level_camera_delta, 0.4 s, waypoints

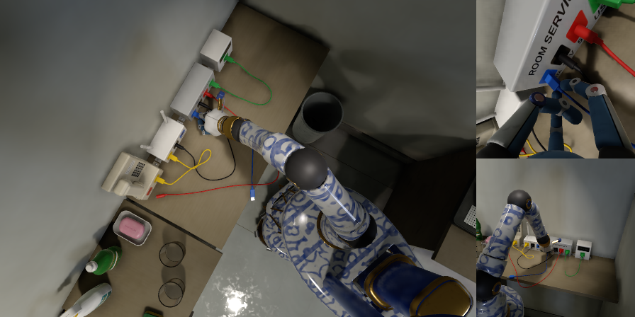R -140 1312 292, -59 74 33, 65 68 -35, 24, tips 0 29 102, 11 11 145, -12 9 145. Base. Camera 1360, -1 99 11, 100 1 0

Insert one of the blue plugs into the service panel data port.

R496499501500500501514t500500500i513501504m494502502
